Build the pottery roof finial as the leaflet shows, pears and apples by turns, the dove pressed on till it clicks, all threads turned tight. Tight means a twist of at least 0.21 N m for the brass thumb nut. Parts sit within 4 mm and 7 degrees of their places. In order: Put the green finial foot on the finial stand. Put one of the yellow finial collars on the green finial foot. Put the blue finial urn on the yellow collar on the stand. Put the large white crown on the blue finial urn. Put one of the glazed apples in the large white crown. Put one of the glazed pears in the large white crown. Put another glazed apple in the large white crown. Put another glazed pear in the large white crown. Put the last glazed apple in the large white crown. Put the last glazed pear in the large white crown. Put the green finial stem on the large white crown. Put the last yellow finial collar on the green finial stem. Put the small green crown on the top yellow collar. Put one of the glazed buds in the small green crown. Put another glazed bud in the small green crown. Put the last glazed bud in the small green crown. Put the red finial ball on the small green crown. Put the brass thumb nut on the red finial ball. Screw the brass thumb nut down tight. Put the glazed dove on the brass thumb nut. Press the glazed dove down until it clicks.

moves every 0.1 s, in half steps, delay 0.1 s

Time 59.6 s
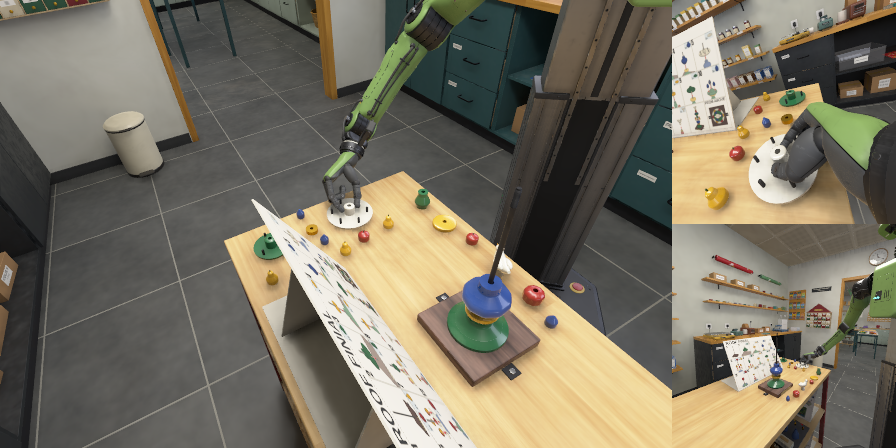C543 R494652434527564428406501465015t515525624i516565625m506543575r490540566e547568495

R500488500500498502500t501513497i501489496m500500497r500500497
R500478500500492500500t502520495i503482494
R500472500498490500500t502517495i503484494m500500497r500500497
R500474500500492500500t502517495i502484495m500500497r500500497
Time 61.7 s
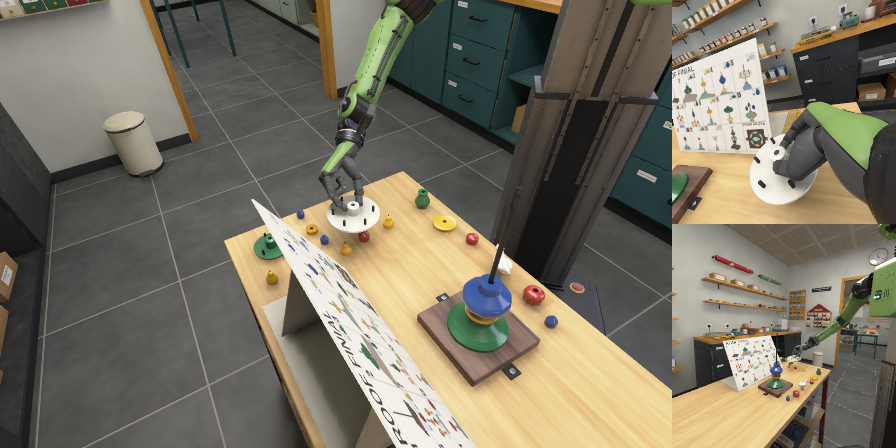C543 R497629408534564431409503458010t515529624i517562625m507545563r490543555e537554497

R536440416500510500500
R541436419500510502500t504520493i502481493
R546432425500512502500
R549428432498514502500
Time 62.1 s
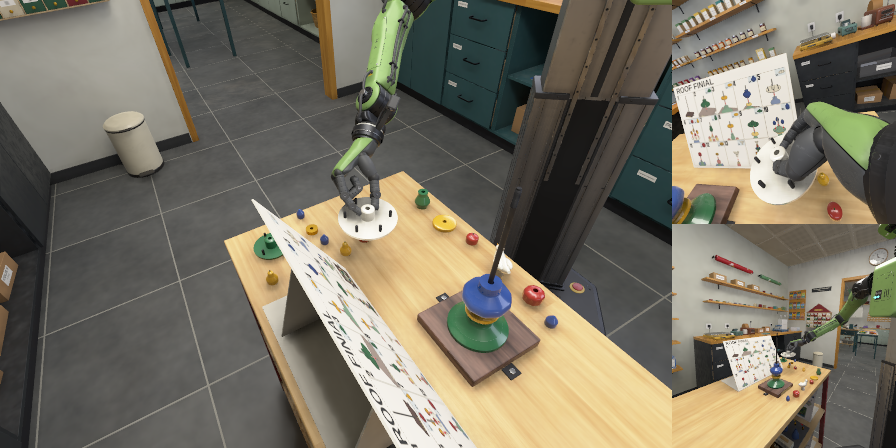C543 R504617390529565430406503465010t515529624i516562625m507545563r490543555e533552495

R552424440496514503500
R555420446497516505500
R556416452497516505500
R559414457495516505500
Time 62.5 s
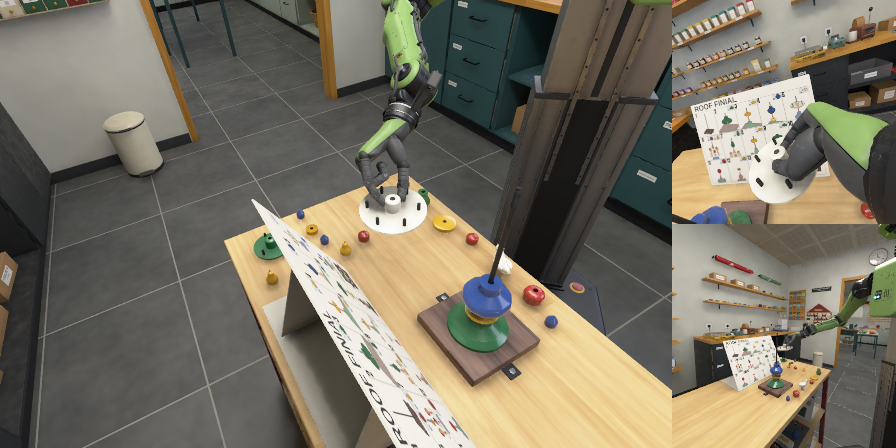C543 R515600377519564426403500476009t516529624i515563625m507545563r490543555e533554492

R557414462495514505500
R555412464494512503500
R555412462494510503500
R555412460496508503500
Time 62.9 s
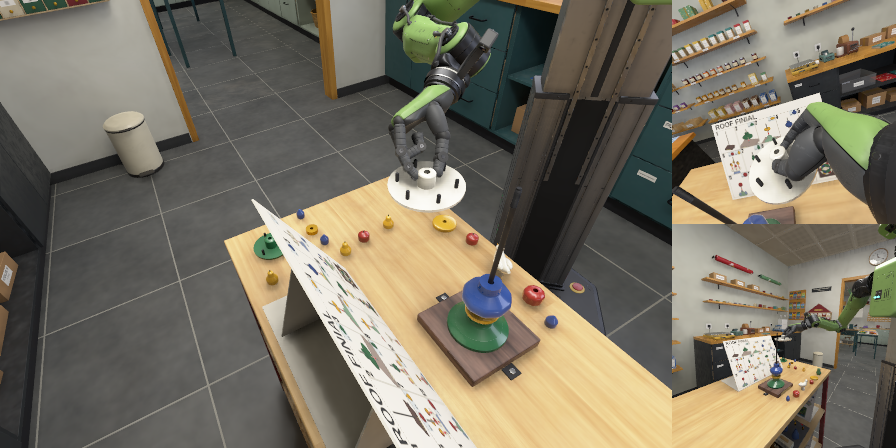C543 R527581369509562422401497486009t517529624i515563625m507545563r490543555e539566484

R558418453498502500500t501519494
R559428445500496498500
R563450434501488496500
R565476430503482493500
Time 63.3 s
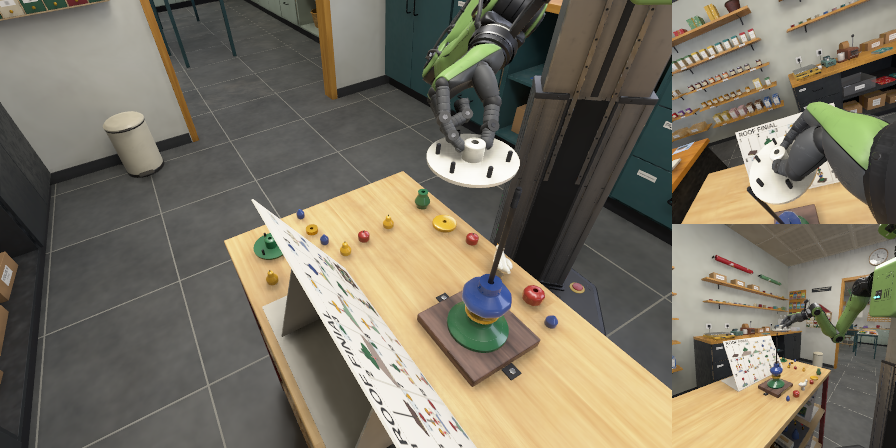C543 R539565358509561421401497486009t516529624i515563625m507545563r490543555e553582462

R554502442505482495500
R537516460506486497500
R518516481504492499500
hold
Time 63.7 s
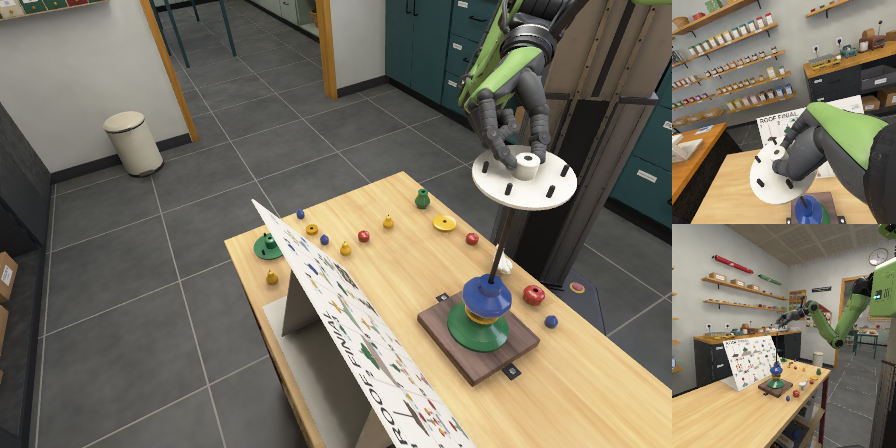C543 R549566347520564426403501475010t516529624i515562625m507545563r490543555e568588443

hold
hold
hold
hold
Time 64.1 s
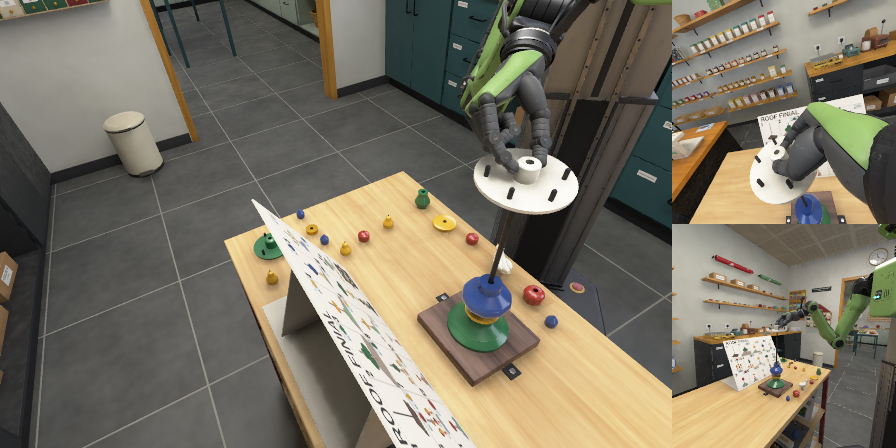C543 R549566347520564426403501474010t516529624i515562625m507545563r490543555e570588442

hold
hold
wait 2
R502496502
hold
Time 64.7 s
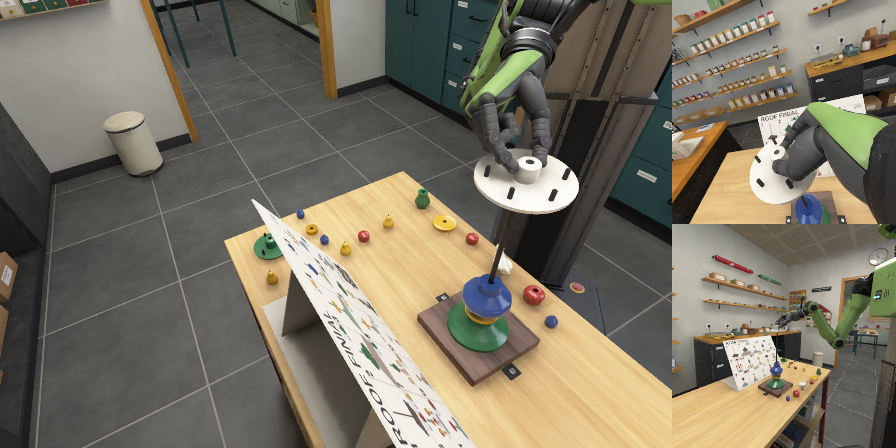C543 R549566347520564426403501475010t516529624i515562625m507545563r490543555e570588442

hold
hold
R500502502498500500500
R499504504494500501500
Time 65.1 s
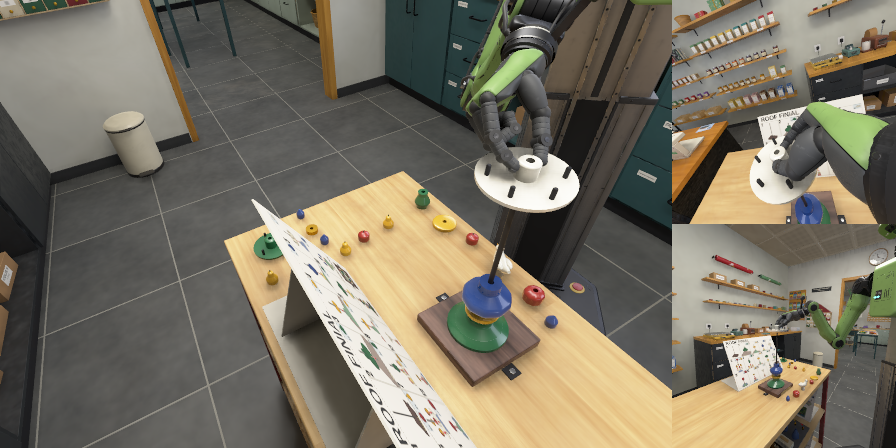C543 R549566348520564426403500475010t516529624i515562625m507545563r490543555e570588442

R499504504494500501500
R500504502494500501500
R502506502494500501500t500519494
R500508502496500501500
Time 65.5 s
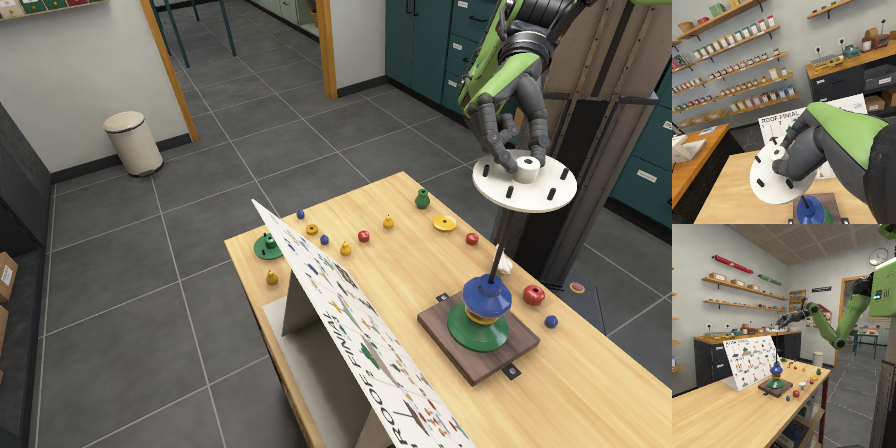C543 R549567348520561424403499474010t516529624i515562625m507545563r490543555e569589446

R500510502498500500500
R500514502
R502514500500498500500
R502512500t503520494
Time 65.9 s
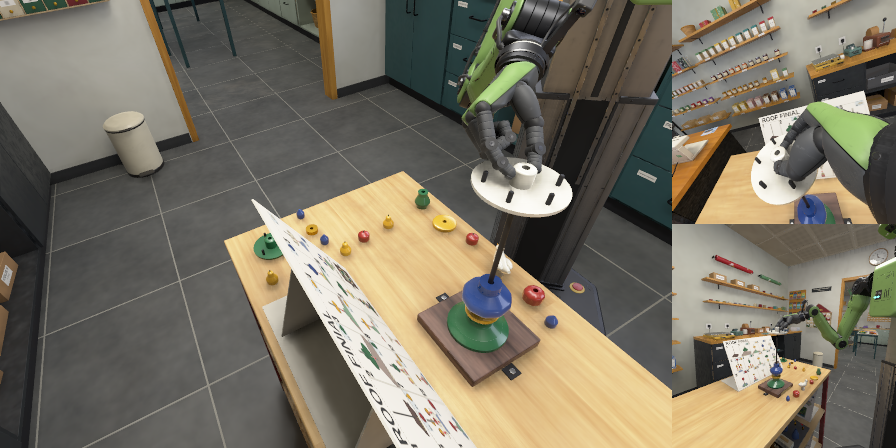C543 R549569348520560423403499474010t513529624i515562625m507545563r490543555e570589449

R500508500
hold
hold
R500500502
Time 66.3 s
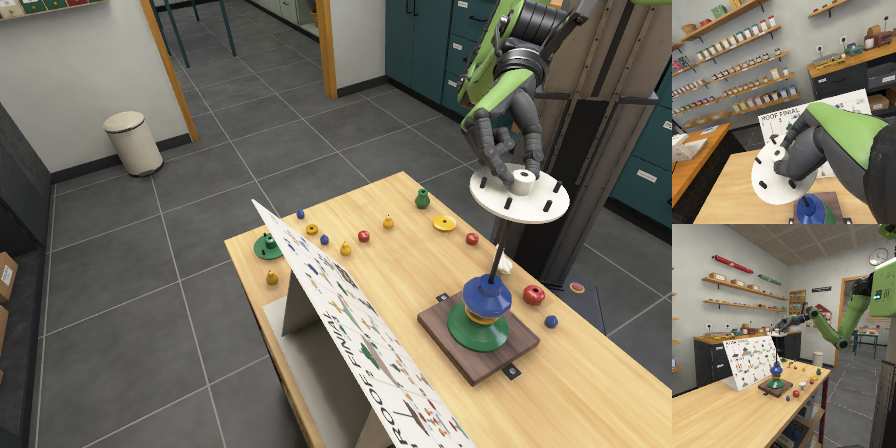C543 R549571348520560423404498473010t513529624i515562625m507545563r490543555e570590450

R500504502
R500522500t504520493
R500546500500496500500
R500568500498496500500
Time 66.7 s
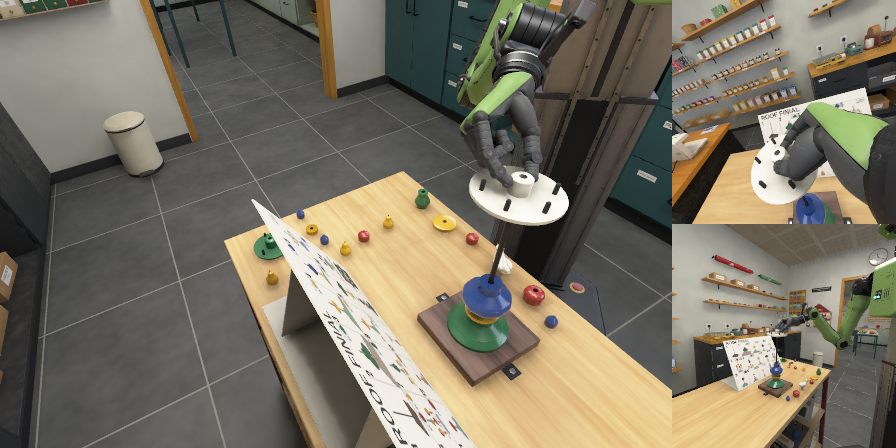C543 R549573348521560423404499473010t514529624i515562625m507545563r490543555e570590452

R500582502498494500500
R500588502500494500500
R500590500500494500500
R500590500500496500500
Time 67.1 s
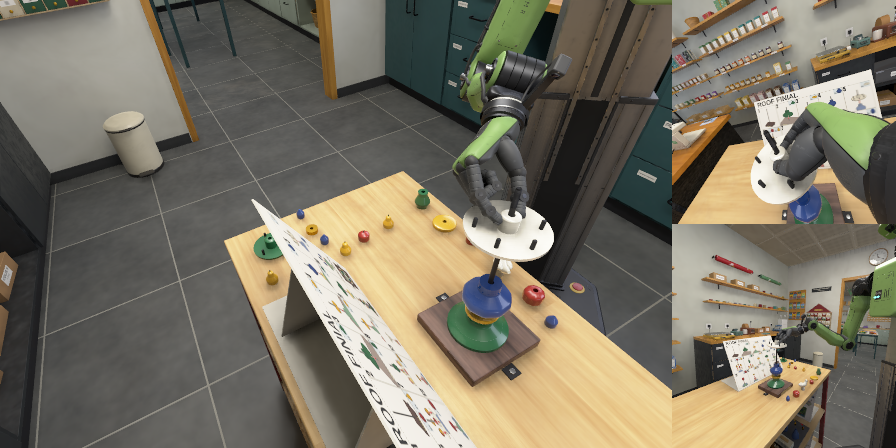C543 R549590348524560423405498469009t515529624i515562625m507545563r490543555e574591460

R500586500500496500500
R500576500
R500564500500498500500
R500544500
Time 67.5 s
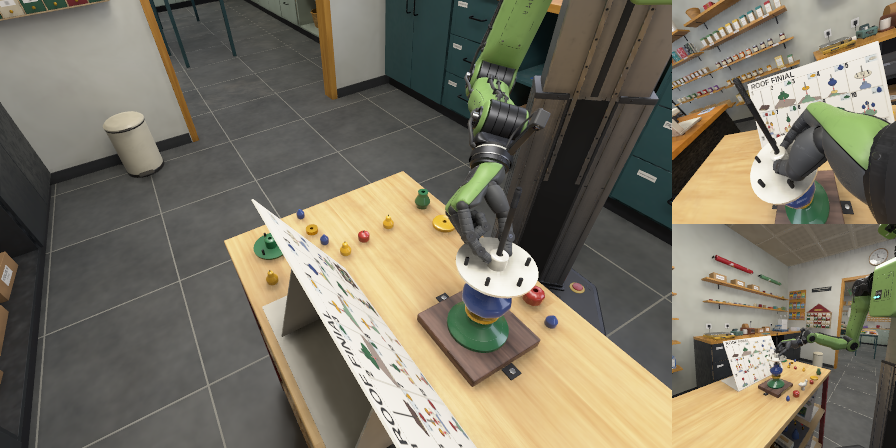C543 R549608348526560424406498466009t515530624i515563625m507545563r490543555e578592464

R500526500
R500512500
hold
R500504500
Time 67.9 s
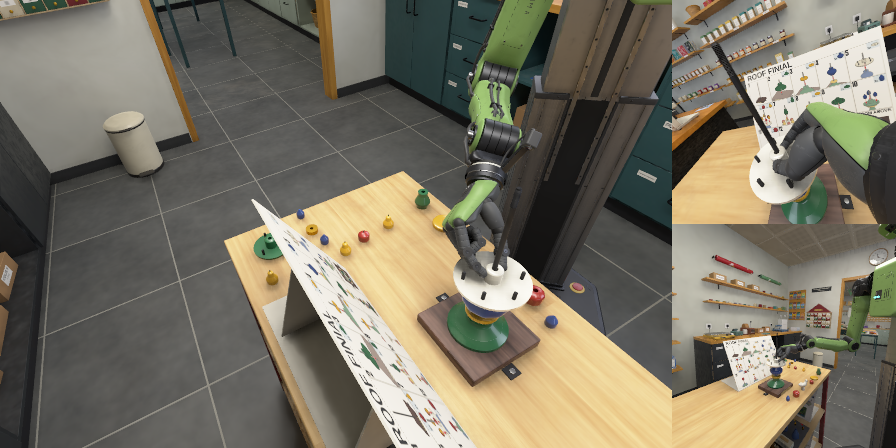C543 R549615348527559424406498466009t516530624i515563625m507545563r490543555e580592465

hold
Rt501514496i502485495
Rt500505499i501495499
Rt500499500i500501500
Rt500498500i500502500
Rt500497500i500503500
Rt500496500i500504500
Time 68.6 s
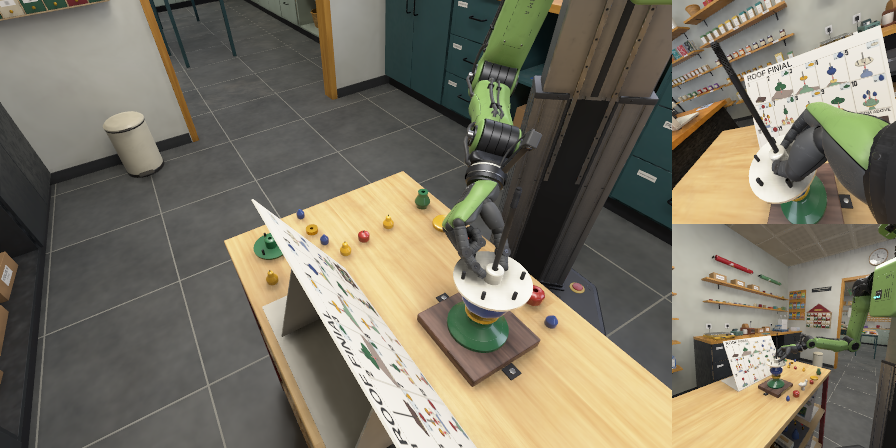C543 R549615348527560424406498466012t516528624i515565625m507545563r490543555e580592465

Rt500490500i500510500m500499505r500498504
Rt500492500m500498507r500497506
Rt499494500m500499509r500498508
hold
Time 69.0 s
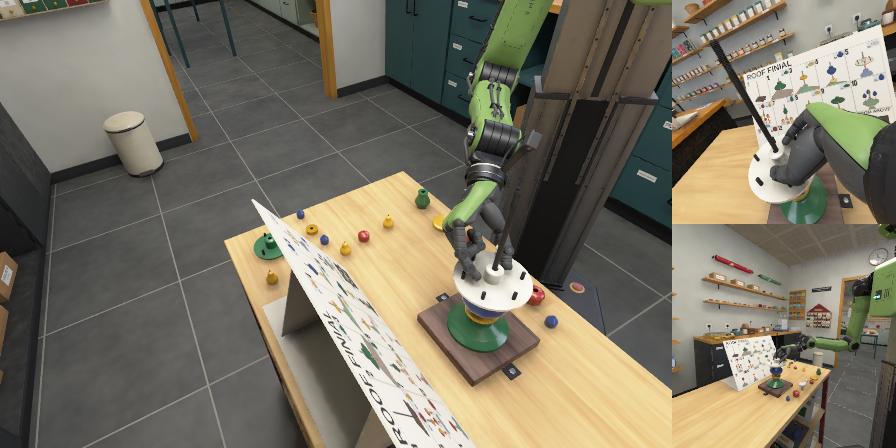C543 R549615348527560424406498466025t516519624i515574625m507543568r490541560e580592464

Rm500501504r500500504
Rr500500503
Rm500500502
hold
R498498502
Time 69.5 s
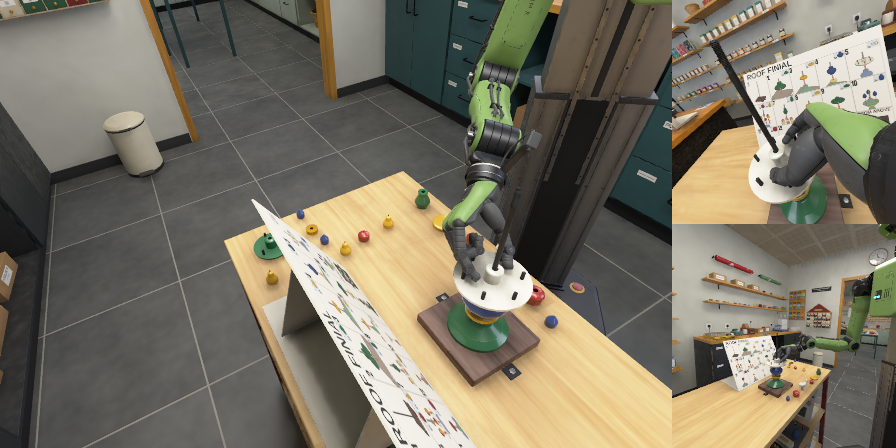C543 R549615348527560424406498466027t515518624i515575625m507543574r490540566e580592464

R492486517
R487476536500502500500
R479476553502502502500
R471484563507502505500
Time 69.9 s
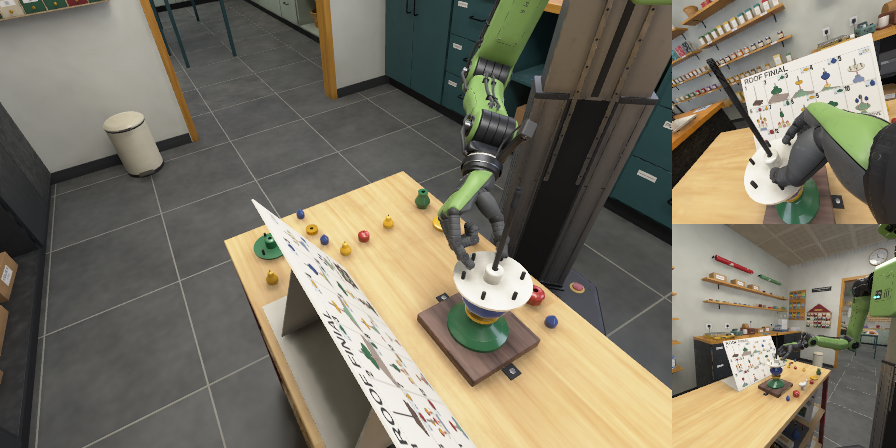C543 R547612353526560424406498467027t515518624i515575625m507543574r490540566e577591469

R460506570511500507500
R450528574511500507500
R444540575511498507500
R442542573513498504500
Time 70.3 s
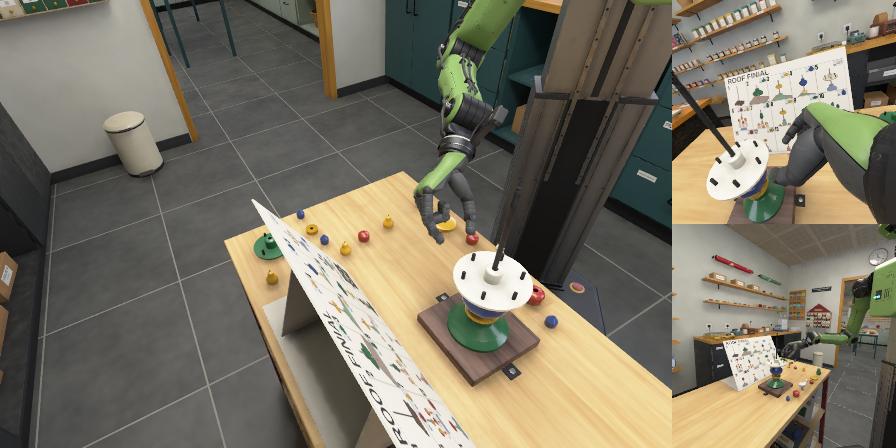C543 R538615369523567429406496466027t515518624i515575625m507543574r490540566e565584483

R442544573513498504500
R441544571513498504500
R441544571515498504500
R442542573514498502500
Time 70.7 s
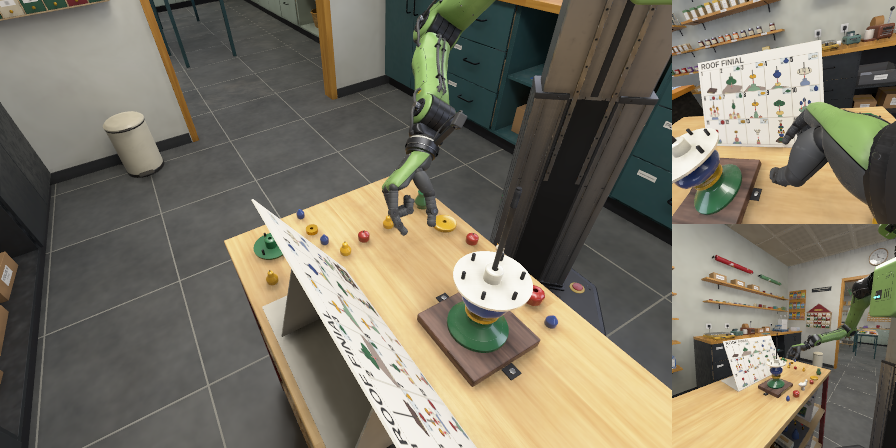C543 R525624385522574436407497464027t515518624i515575625m507543574r490540566e552572494

R442542573514498502500
R442542575514498502500
R442540575513498504500
R442538577513498504500
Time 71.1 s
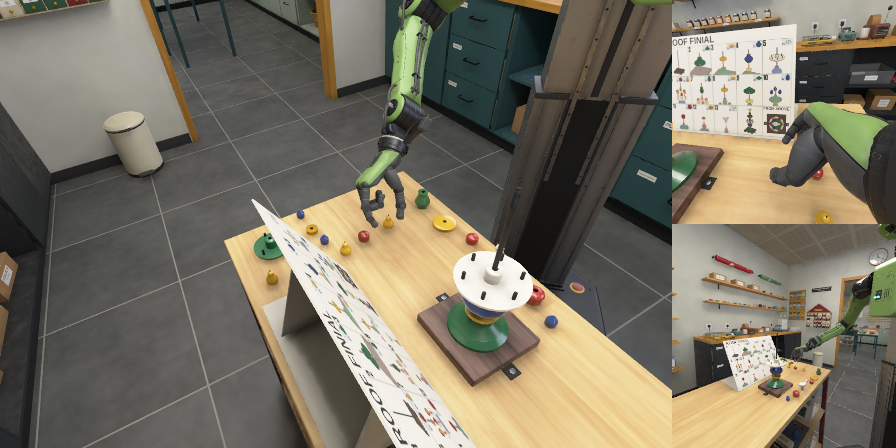C543 R513634401522580444407499463027t515518624i515575625m507543574r490540566e544561499

R444536577513498504500
R448534574513500504500
R458528563510500503500
R470520547507500503500
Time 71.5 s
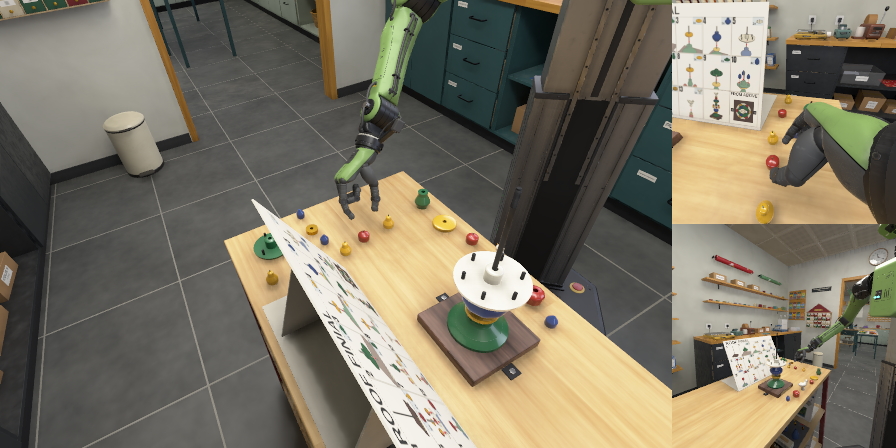C543 R501641418520585452408500461027t515518624i515575625m507543574r490540566e540555501

R484510527504500501500
hold
R500500498
hold
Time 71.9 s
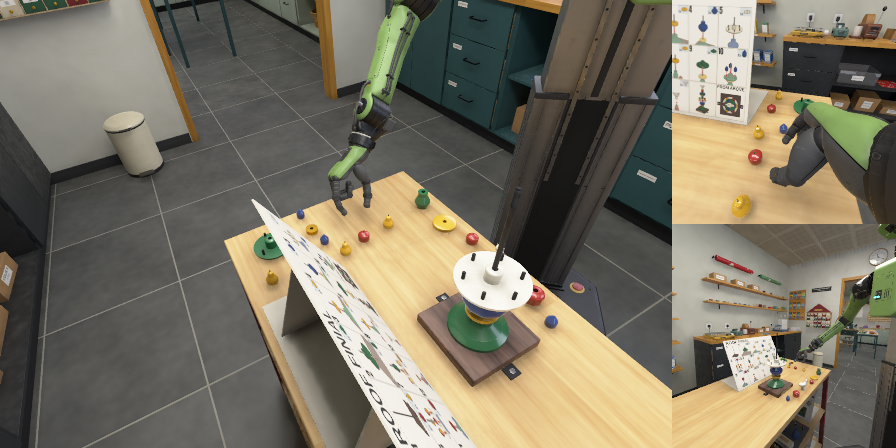C543 R498643423520586454408500461027t515518624i515575625m507543574r490540566e539554502

hold
R500500500
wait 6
R506506487500506500500
R512512472500514500500
R515522462500518500500
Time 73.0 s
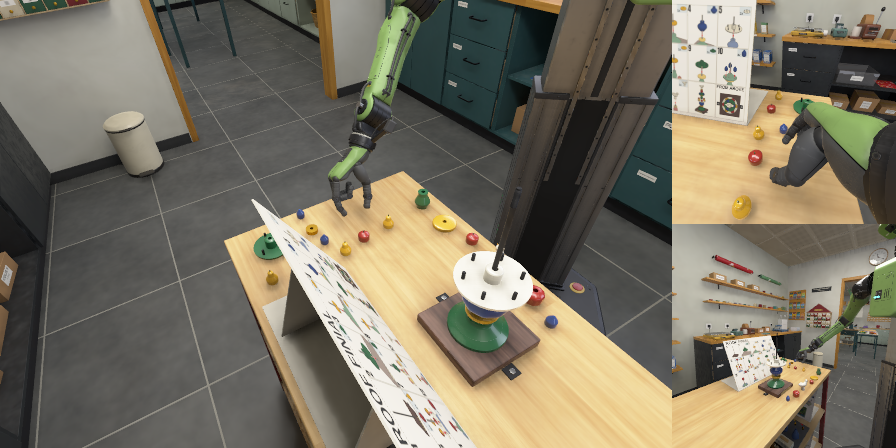C543 R498644422519586453407500463027t515518624i515575625m507543574r490540566e540555501

R516530457500520502500
R513534462502516500500
R510532468500510500500
R507526477
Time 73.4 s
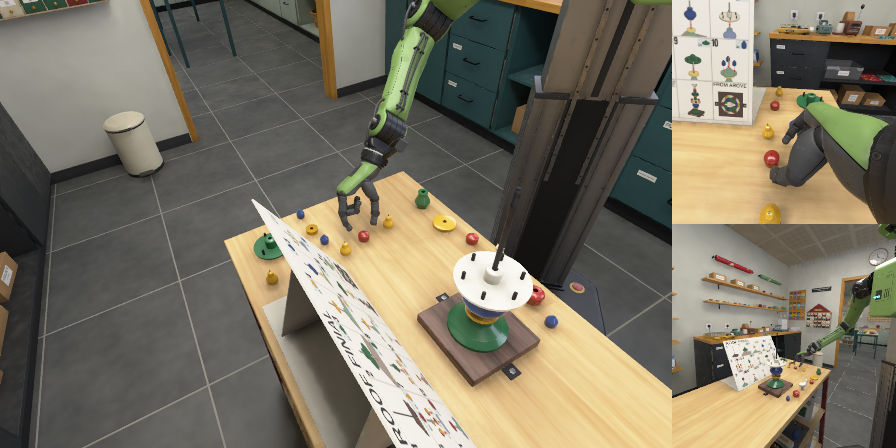C543 R501650413512587452403500475027t515518624i515575625m507543574r490540566e548567496

R504520485500502500500
R501512492
hold
hold
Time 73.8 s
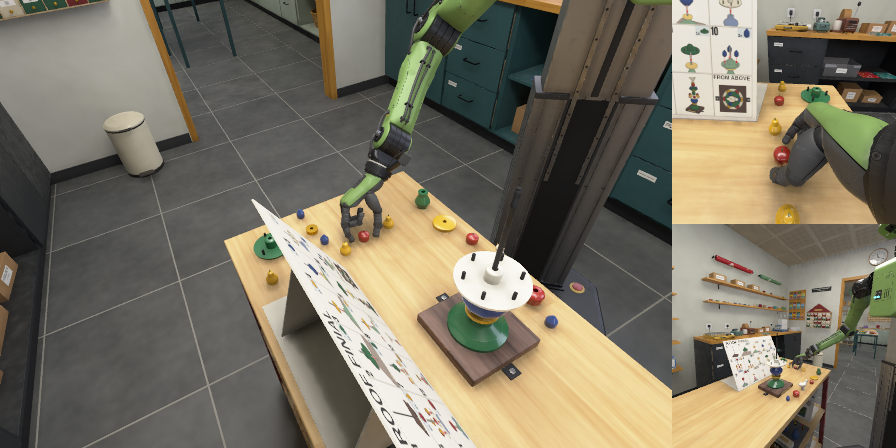C543 R502654410511586451402500478027t515518624i515575625m507543574r490540566e552572492

hold
hold
hold
R500498502
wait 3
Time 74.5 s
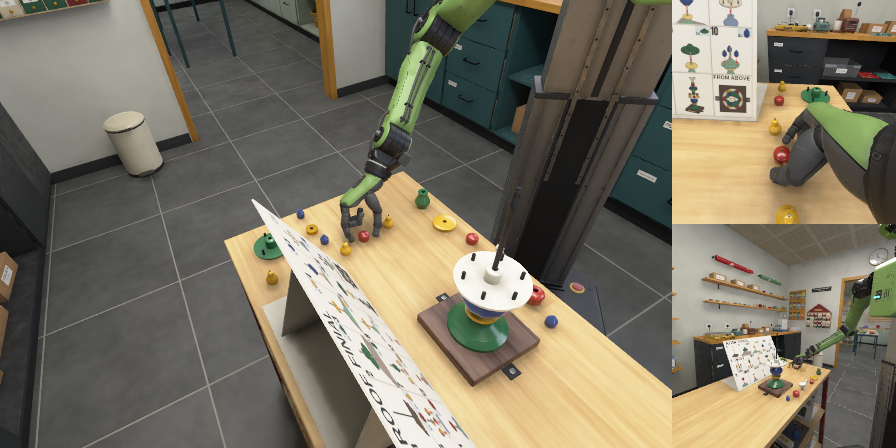C543 R502654410511587451403500478027t515518624i515575625m507543574r490540566e551572492

Rt500505500i500496500
hold
Ri500496500
Rt500503500i500496500
Rt500503500i500496500
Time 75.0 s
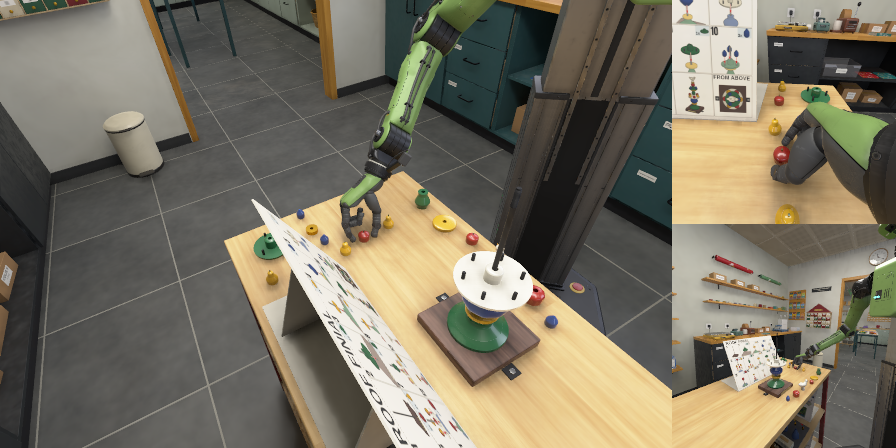C543 R502654410511587451403500478021t515522624i515572625m507543574r490540566e551572492

R500500500i500496500
Rt500503500i500496500
Rt500503500i500496500
Rt500503500i500496500
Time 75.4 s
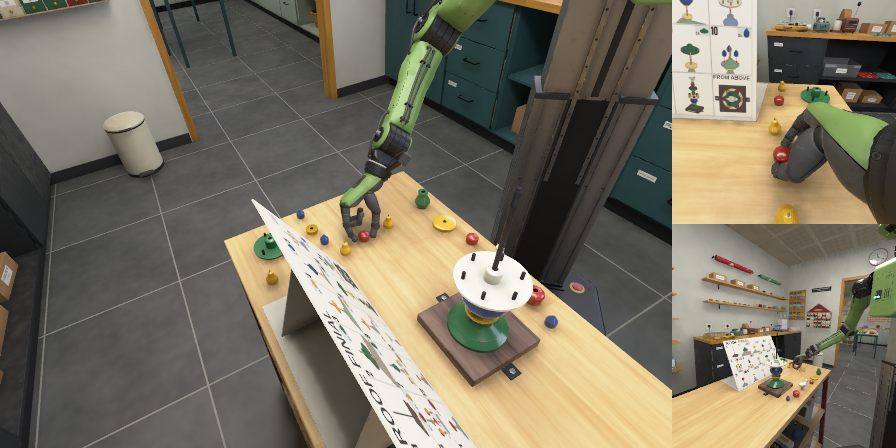C543 R502654410511587451403500478016t515525624i515567625m507543574r490540566e551572492

Rt500503500i500496500
Rt500501500i500498500
Rt500503499i500497499m499500499
Rt500507498i501493498m500500497r500500497
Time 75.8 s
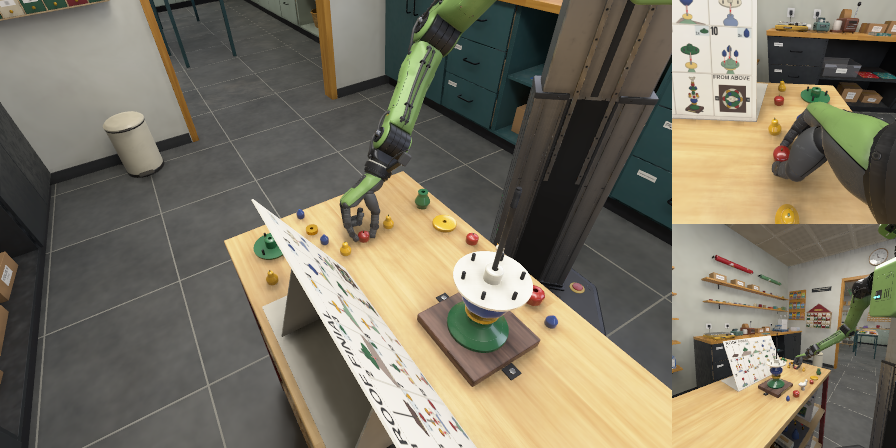C543 R502654410511587451403500478012t515527624i515564626m507543574r490540566e551572492

Rt501511498i502490497
R500488500t501510498m500500497r500500497
R500468500t501511498i501490497m500500497r500500497
R509450491i501489497m500500497
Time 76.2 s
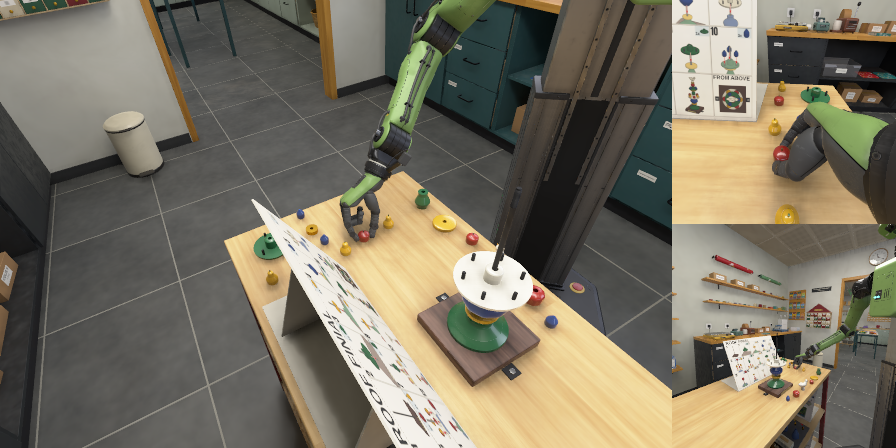C543 R502653410511587451403500478010t515528624i516563625m507543571r490540563e551572493

R521440477m500500497r500500497
R537438460m500500497r500500497
R551440444
R559444435500500502500m500500497r500501497
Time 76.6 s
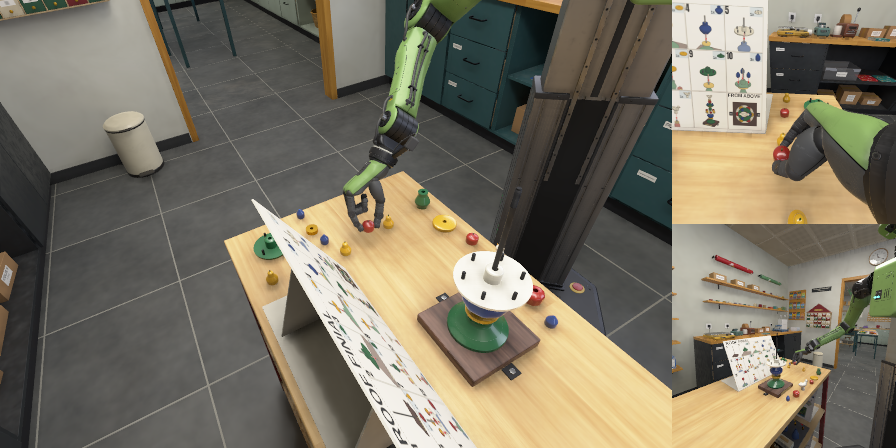C543 R506641405511587451403500478010t515528624i516563625m507544568r490541560e547566496

R563446432
R561448435
R561448435498496500500m500501498r500501499
R561448433
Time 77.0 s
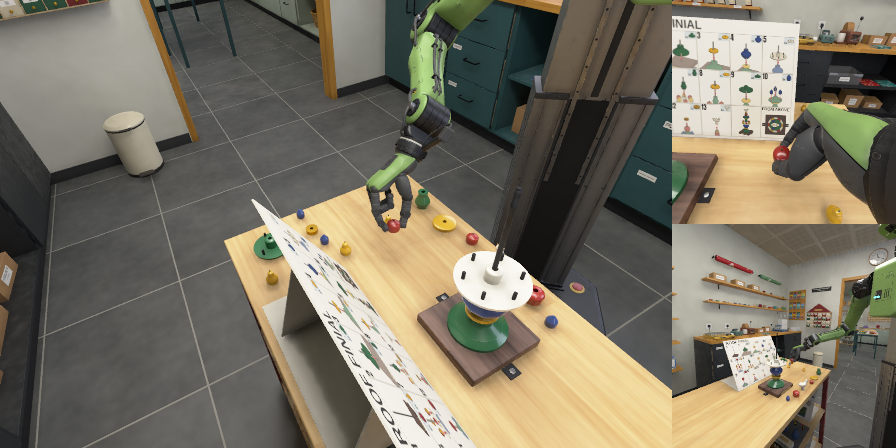C543 R518630391510587451402499478010t515528624i516563625m507544565r490542557e551572492

R559448429500494500500
R556448427500492500500
R554448428500490500500
R554450428500490498500
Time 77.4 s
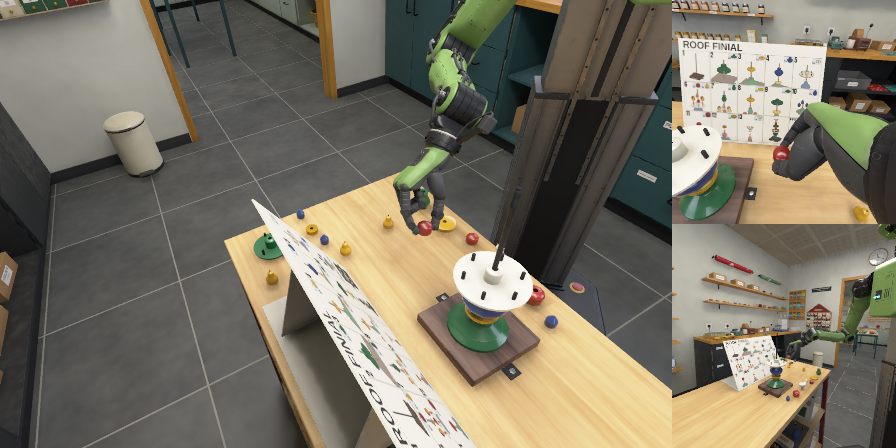C543 R531618376512587451403499474011t515528624i516563625m507545563r490542556e560582480

R554454424499488496500
R549468430500486498500
R539488446500486500500
R525502466500490500500
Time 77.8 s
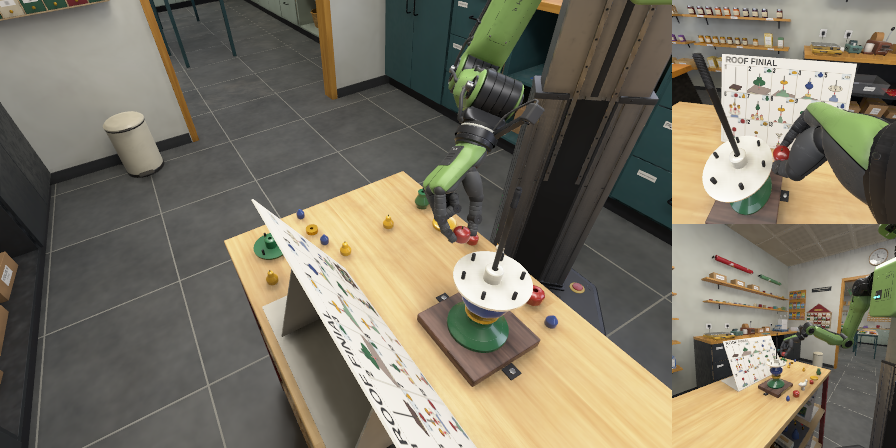C543 R541609361517586453406500466011t515528624i516563625m507545563r490542556e570590463

hold
R502500498500498500500
hold
hold
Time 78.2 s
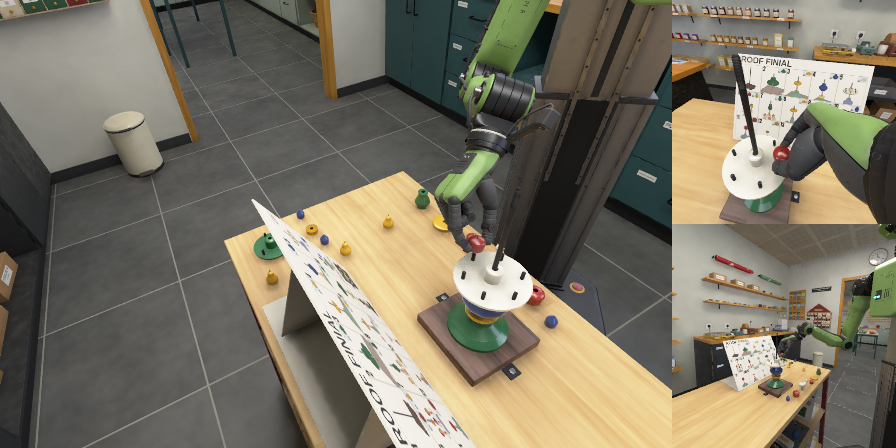C543 R545609357519587454408500461011t515528624i516563625m507545563r490542556e573591458

R502508498500502498500
R504516497499502496500
R502520500
R500520500
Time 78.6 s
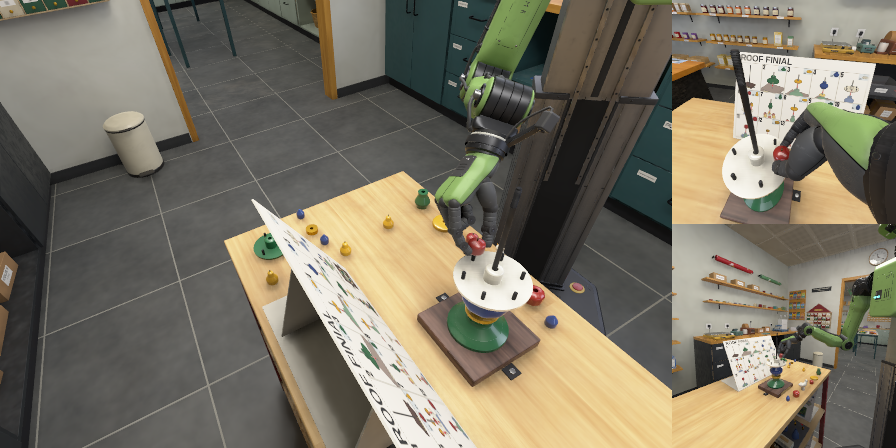C543 R545611356520586454408501462011t515528624i516563625m507545563r490542556e573591458

R500520500500498500500
R500518500
R500510502
hold
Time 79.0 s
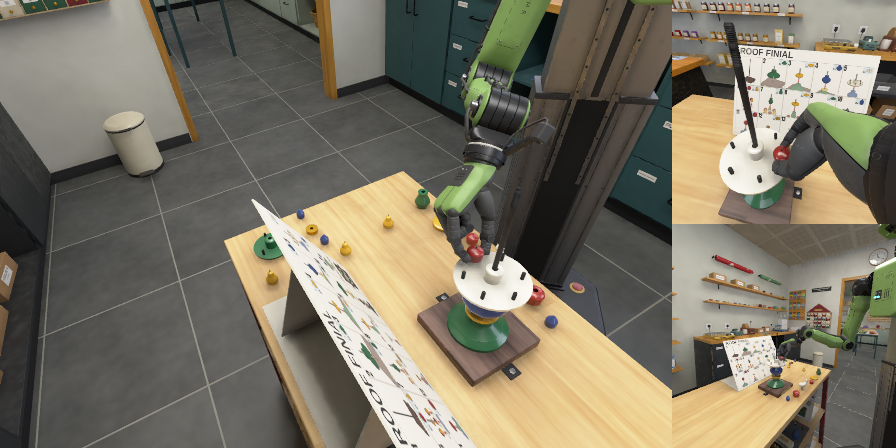C543 R545615356521586454408501461011t515528624i516563625m507545563r490542556e574591459

R500502500
hold
R500500500
Rt500508498i501492498r500501500
